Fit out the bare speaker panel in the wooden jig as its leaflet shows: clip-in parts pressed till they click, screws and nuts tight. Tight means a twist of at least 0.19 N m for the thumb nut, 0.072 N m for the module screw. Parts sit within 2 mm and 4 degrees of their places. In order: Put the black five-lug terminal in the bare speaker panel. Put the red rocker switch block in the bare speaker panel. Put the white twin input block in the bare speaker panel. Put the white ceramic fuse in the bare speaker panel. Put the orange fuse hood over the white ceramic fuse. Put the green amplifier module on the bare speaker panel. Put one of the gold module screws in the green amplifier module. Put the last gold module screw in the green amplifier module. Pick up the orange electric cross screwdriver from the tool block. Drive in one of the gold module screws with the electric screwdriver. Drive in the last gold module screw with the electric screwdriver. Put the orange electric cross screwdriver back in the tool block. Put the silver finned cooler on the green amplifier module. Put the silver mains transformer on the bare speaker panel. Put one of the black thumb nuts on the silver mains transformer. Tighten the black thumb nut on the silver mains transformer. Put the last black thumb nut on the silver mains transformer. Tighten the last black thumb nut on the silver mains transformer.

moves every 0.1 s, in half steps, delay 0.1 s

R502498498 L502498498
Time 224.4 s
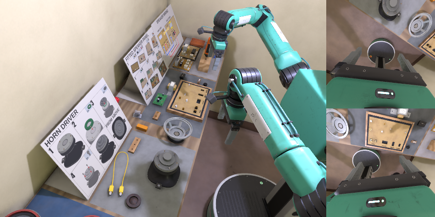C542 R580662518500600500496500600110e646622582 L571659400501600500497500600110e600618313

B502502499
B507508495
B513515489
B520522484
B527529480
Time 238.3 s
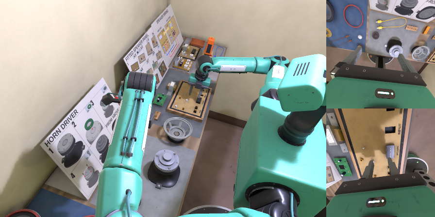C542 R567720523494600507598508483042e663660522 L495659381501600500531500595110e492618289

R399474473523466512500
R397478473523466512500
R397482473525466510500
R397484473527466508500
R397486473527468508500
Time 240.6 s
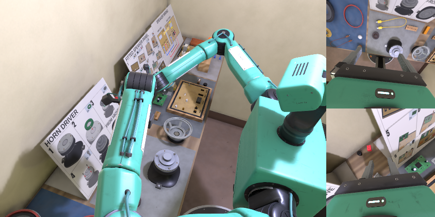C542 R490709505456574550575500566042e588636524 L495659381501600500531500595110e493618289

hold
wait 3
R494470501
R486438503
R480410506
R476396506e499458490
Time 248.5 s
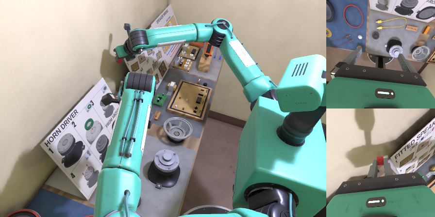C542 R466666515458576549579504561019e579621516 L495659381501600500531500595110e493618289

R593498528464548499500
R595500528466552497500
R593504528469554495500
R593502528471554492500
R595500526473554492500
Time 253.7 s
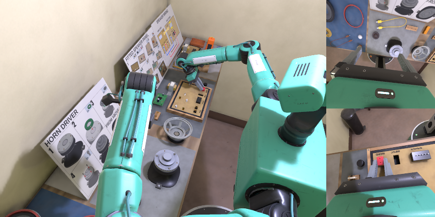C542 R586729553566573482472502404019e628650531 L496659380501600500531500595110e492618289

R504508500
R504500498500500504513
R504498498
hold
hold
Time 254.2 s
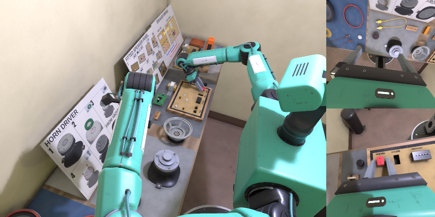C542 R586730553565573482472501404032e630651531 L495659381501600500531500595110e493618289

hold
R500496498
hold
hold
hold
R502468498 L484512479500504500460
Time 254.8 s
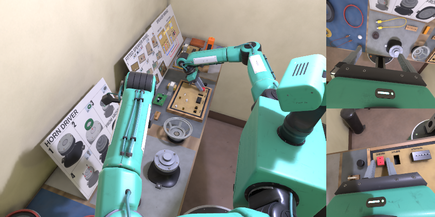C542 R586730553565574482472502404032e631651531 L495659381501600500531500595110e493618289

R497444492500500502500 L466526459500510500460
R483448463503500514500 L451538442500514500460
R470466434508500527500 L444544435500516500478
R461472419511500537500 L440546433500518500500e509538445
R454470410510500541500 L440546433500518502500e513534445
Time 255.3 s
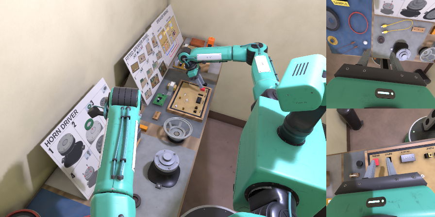C542 R583720546557581485472502404032e639651530 L485667370501600500540500592058e493626279

R450468406510500543500 L440548433500518502500e514538449
R447468404510502543500 L438548431500518500500e514536455
R447466404510502543500 L438548431500516500500
R452466408510500541500 L440546433500516502500
R459470421509500535500 L440546433500518502500
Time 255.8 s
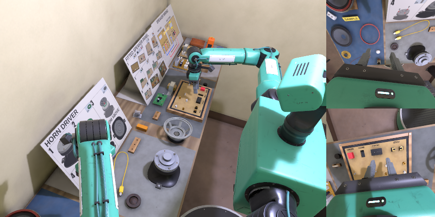C542 R569711521521598495472501404032e652654527 L468680352501600500555499584058e497636265

R466476437507502530500 L438548433500518502500
R481488466 L440546435500518502500
R495496488501500506500 L440546435500518500500e512516479
L438548433500516500500
L440544435500516502500
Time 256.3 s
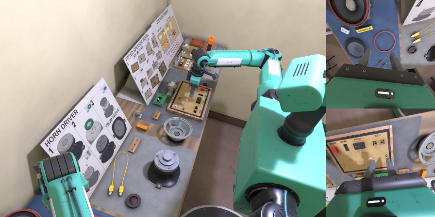C542 R562707508500600500471500404032e654654526 L451694334501600500569499573058e501643256

L442546433500518502500
L440546433500518502500
L440546435500516502500
L438546435500516502500e495514507
L440548433498518502500e491514511
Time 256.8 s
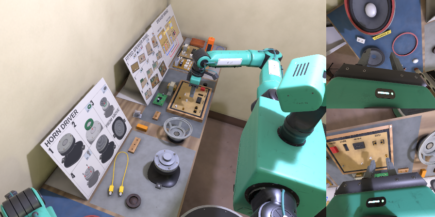C542 R562707508500600500471500404032e654654526 L434707316501600501579499561058e503649253

L442544437498518502500e489516515
L451538448500514502500
L462526461500510502500
L480512480
L495502492500502500500
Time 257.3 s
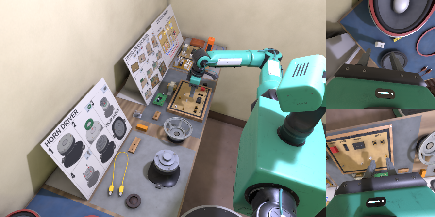C542 R562707508500600500472500404032e654655526 L419718301500600500587500549058e501653256

hold
hold
hold
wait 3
R502500500
R502500502 L502496500
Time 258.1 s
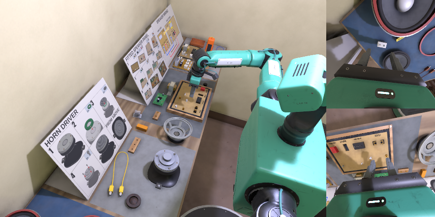C542 R562707508500600500472500404032e654655526 L419719300500600500588499548058e500653257

hold
hold
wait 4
L504516502511500507500
L505532506521502512500
L504534502521502512500
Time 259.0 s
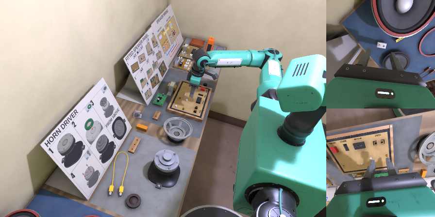C542 R562707508500600500472500404032e654655526 L419720300499600503588500548058e502654255

L502528502517500509500
L504516504510500505500
hold
L502498500
hold
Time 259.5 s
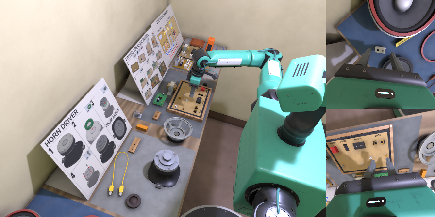C542 R562707508500600500471500404032e654655526 L419726301492598516588500547058e506658250

hold
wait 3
L502518498500500500491
L500538498
L500544498
L502534500e493508509
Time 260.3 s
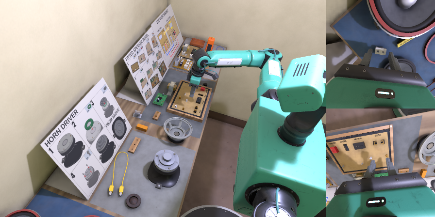C542 R562707508500600500472500404032e654655526 L419732301492598516588500547049e505660251

L502518500
L502502500
L502498500
L502498500500502500476
hold
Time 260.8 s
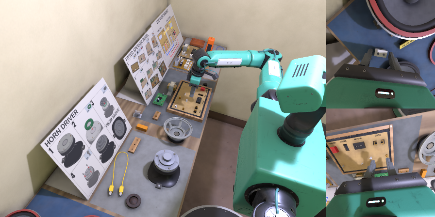C542 R562707508500600500472500404032e654655526 L419736301492598516588500547048e505661251

hold
hold
L502498498
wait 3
R465498493 L502488500
R429498486 L502472500
R406500482e391452522 L500450500
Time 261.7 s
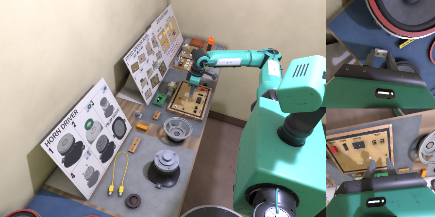C542 R560707508499600500471500404032e651654527 L419735301492598516589500546035e505661251

R400500483e385450516 L508432503
R398496483e382456508 L535430515500504500500
R402498481e386462500 L565444530498508500500
R416498483 L584466543498510500500
R437498488 L593490548500512498500
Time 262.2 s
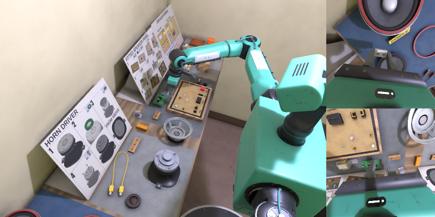C542 R532707503501600500471500404032e621642531 L426719305492598515590501544035e509655246

R465498495 L597500552500512498500
L599500553500512498500
L594496560500514498500
R504498500 L582494569500516500500e494496505
L560494585500516500500e472492527
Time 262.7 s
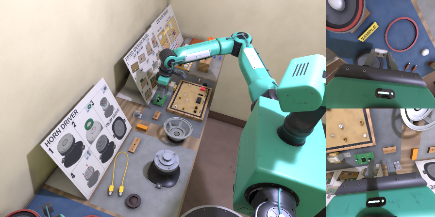C542 R523707502500600500471500404032e612640530 L451718319494599515594500533035e515654240

L535492595500516498500
L512490587500514498500
L496490569502510500500
L497492538
L501496510
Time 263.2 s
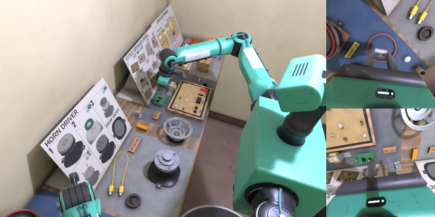C542 R523707502500600500471500404032e612640530 L459716342497599516598500520035e504653252

L502498498500500500500
hold
hold
B500496500
B499489500
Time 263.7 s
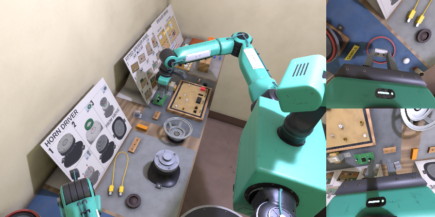C542 R523707502500600500471500404032e612640531 L459716343497599516598500520035e504654252

B498480500
B498473500
B498465501
B497459501
B496452501
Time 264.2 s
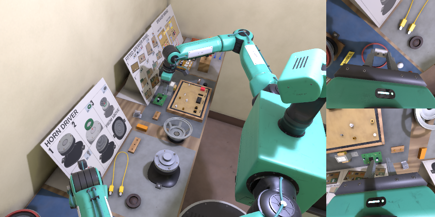C542 R528707512500600500471500404032e616640541 L463716353497599516598500520035e509653263

B495447500
B495442500
B495438500
B495433501
B495432501
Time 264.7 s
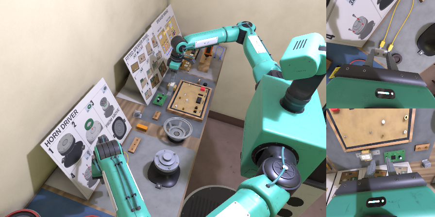C542 R539707540500600500472500404032e628640569 L475716381497599516598500520035e521653290

B495431501
B494430500
B494430500
B495431501
B495434501
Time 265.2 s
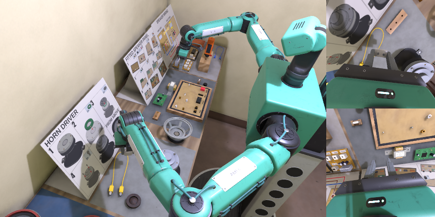C542 R555707579500600500472500404032e644640611 L491716419497599516598500521035e538653332

B495437500
B495442500
B496447501
B496452501
B497458500
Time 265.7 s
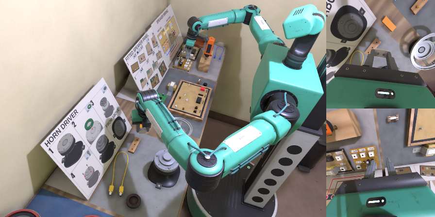C542 R566707606500600500472500404032e654640635 L503716447497599516598500521035e548654356

B497465500
B498473500
B499481500
B499488500
hold
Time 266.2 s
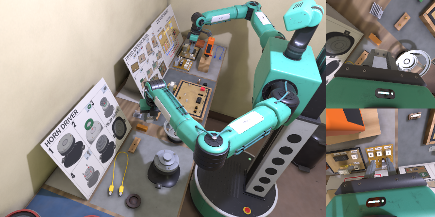C542 R572707623500600500472500404032e660640651 L509716463497599516598500521035e555654372

hold
hold
hold
hold
L513470513500502500500
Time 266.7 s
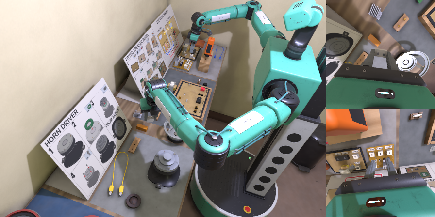C542 R573707623500600500472500404032e661640652 L509716464497599516598500521035e555654373

L528446526500506500500
L548458548500510500500
L566486568500514500500
L573498578500514500500e470496543
L575498578500514500500e468494549
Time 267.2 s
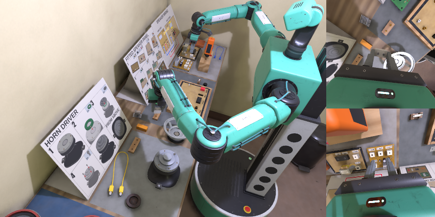C542 R573707623500600500472500404032e661640652 L519708474498599516599500514035e552651378

L575498576500516500500e467498555
L577500578500516500500e465502561
L575498578502514500500e466500571
L577500578502514498500e467500577
L575498576500516500500e469496579
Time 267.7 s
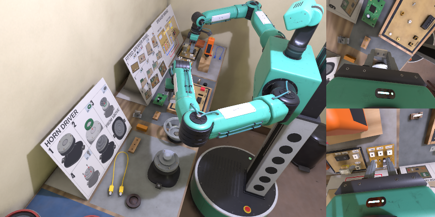C542 R573707623500600500472500404032e661640652 L540708496500599516600500500035e543650394

L575498576500516500500
L575500576502514500500
L573498576502514500500
L575498576502516500500
L575500578502516500500e489502601
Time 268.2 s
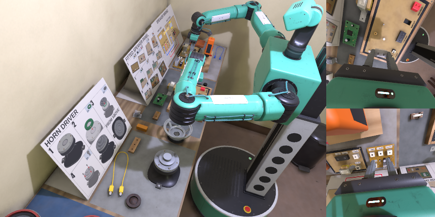C542 R573707624500600500472500404032e661640652 L562709519503599516599500484035e535650424

L573508574502514500500e495504599
L570522570502514500500e500510596
L562546563502512500500
L551564552502510500500
L537564535502508500500
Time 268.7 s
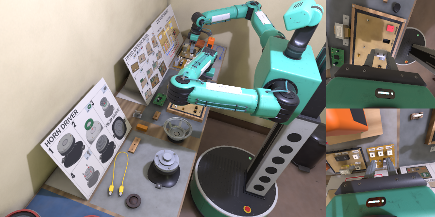C542 R573707624500600500472500404032e661640652 L580716539505599516596500472035e536655449

L524550520
L511528507
L504508500
hold
L502498498500502500500
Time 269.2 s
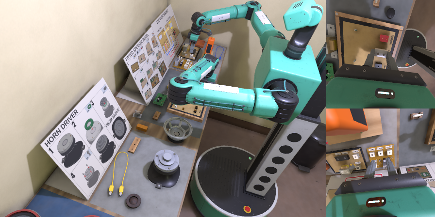C542 R573707624500600500472500404032e661640652 L584725543505598517595500469035e537660453

hold
L500498498500500500500
hold
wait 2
L500498496
hold
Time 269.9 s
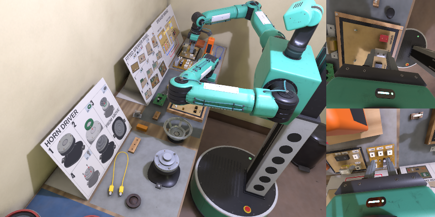C542 R573707624500600500472500404032e661640652 L584725543505598517595500469035e537660453

hold
hold
L502500498
hold
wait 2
L503508492
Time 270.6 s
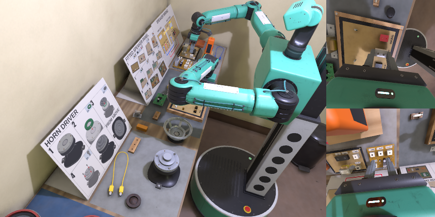C542 R573707624500600500472500404032e661640652 L584726543505598517595500469035e537660453

L503518486498500498500
L503520488
L501514492
L502514496
L502516498
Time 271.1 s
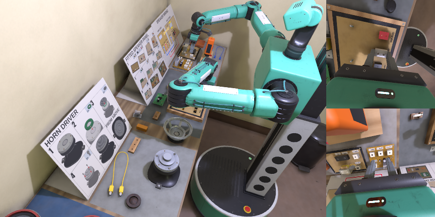C542 R573707624500600500472500404032e661640652 L585730541506599515595499469035e537663452

L502516498
L502514498
L502518498
L500522498
L502522498
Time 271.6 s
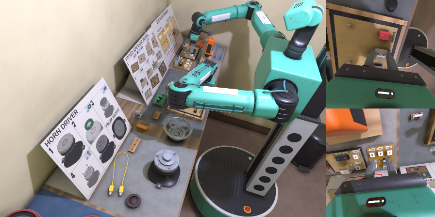C542 R573707623500600500472500404032e661640652 L585732541506598516595499469035e537665452

hold
L502512498
L502504498498500500513
L502502498
hold
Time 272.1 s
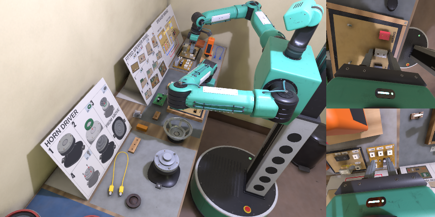C542 R573707624500600500472500404032e661640652 L585733541506599516595499469048e537665452

hold
L502498498
hold
hold
R509506471500500500522 L502472498
R521516440500502500500 L499448494e495468494
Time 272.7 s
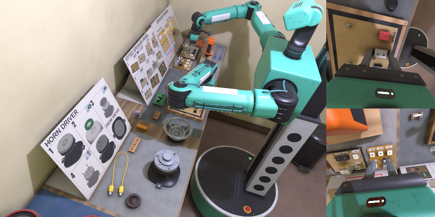C542 R573708621500600500472500404042e661640652 L585731541506599516595499469048e537664452

R529522419 L486438477e494456478
R532526405500502500500 L472438458498500500500
R533530399500502500500 L459442439
R533534401500502500500 L449446428496500502500
R532544405500502500500e451504490 L443458419
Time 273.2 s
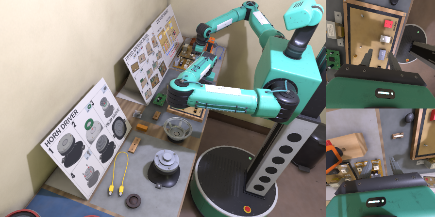C542 R582716597500600500470500405054e654641652 L576715529505599514595499469048e534653437

R530552413500502500500 L440472417496500502500
R524550430 L438484411494500501500
R518540450498502500500 L438490413494500501500e516486404
R512524475e477508494 L436494413494500503500e522486404
R505506492e490498497 L438494411
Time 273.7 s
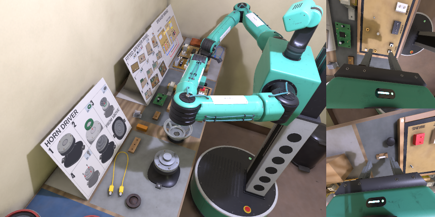C542 R587728581500600500468500405054e644644649 L558710506504599510595499469048e538649409

L438494411496500502500
L438496411494500503500
R500498500 L436492415494500503500
L436494413
L436494411496500502500e538492434
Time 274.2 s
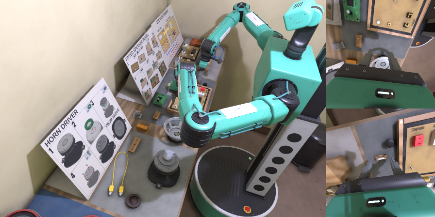C542 R587728581500600500468500405054e644643649 L542709484503600507595500469048e545649390

L438494411494500503500
L438492413494498503500
L438494413494498503500
L438494413
L440494417496500502500
